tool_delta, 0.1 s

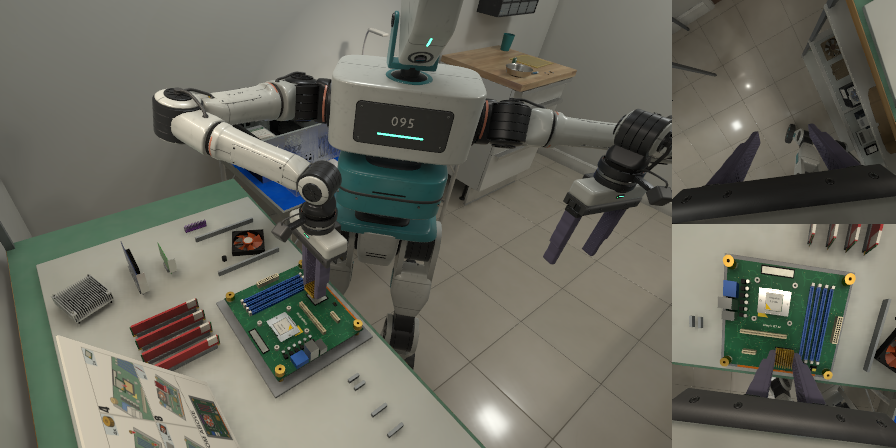R -1 626 566, 0 100 0, -59 0 81, 31. L 507 505 579, 0 100 0, -95 0 -31, 90. Base. Camera 703, 4 63 78, 100 -7 0

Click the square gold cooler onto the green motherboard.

R494496512500499500490 L500500500
